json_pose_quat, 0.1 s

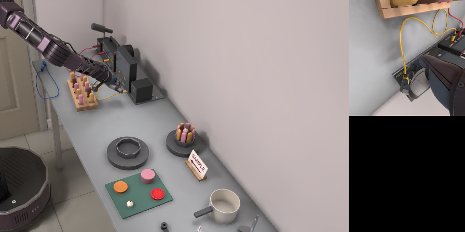R 379 -560 82, 35 -78 -51, 55 62 -56, 2, tips 15 27 91, 16 48 92, 5 37 53, -8 36 47, -18 35 43. Base. Camera -884 -1508 1295, 68 35 -64, 54 -84 11
{"arm": {"position": [0.379, -0.560, 0.082], "rotation": [0.295, 0.185, 0.849, -0.397], "gripper": 0.002, "thumb": [0.015, 0.027, 0.091], "index": [0.016, 0.048, 0.092], "middle": [0.005, 0.037, 0.053], "ring": [-0.008, 0.036, 0.047], "little": [-0.018, 0.035, 0.043]}, "base": [0.000, 0.000, 0.000]}

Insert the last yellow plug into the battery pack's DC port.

{"arm": {"position": [0.401, -0.561, 0.056], "rotation": [0.296, 0.108, 0.863, -0.394], "gripper": 0.000, "thumb": [0.017, 0.039, 0.085], "index": [0.017, 0.037, 0.085], "little": [-0.018, 0.034, 0.043]}}
